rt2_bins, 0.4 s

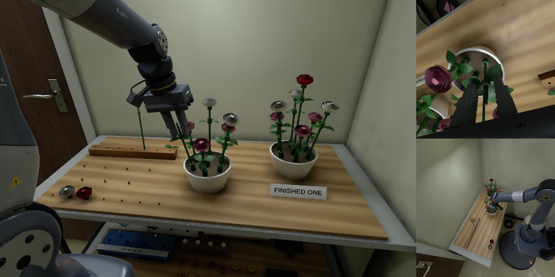R 429 -173 208, 8 -20 -98, 34 93 -16, 25. Base. Camera -108 -255 477, 88 1 -48, -1 -100 -4

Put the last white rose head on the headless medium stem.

0 124 138 167 128 128 128 197 128 128 128
